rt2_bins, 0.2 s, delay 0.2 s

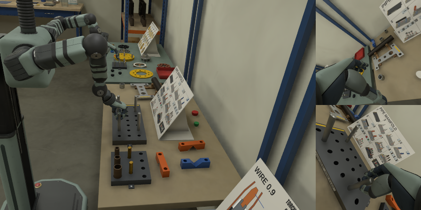R 450 -72 109, 2 1 -100, 97 24 2, 8, tips 12 27 104, 20 48 106, 5 47 105, -8 36 47. L 411 429 252, 0 0 -100, -91 -42 0, 81, tips 13 10 103, 18 -89 104, 3 -89 105, -11 -90 102. Base. Camera 400 -1251 808, 18 87 -46, 98 -16 8

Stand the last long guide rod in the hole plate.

0 128 128 128 128 128 128 233 127 119 131 129 134 130 128 131 129 128 128 128 128 128 128 128 128 128 0 128 128 128 128 128 128 128 128 128 128 128 128 128 128 128
